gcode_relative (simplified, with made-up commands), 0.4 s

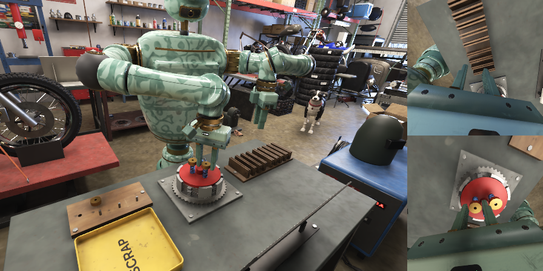R 509 -74 977, -1 1 -100, -71 -70 0, 31. L 416 171 1041, -1 1 -100, 95 -31 -1, 34. Base. Camera 951 -299 1304, -81 39 -43, 40 91 6

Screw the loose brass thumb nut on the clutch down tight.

T1 G91 G1 X0.3 Y-0.1 Z-0.1 A0.7 B-0.7 C47.2 S31.3
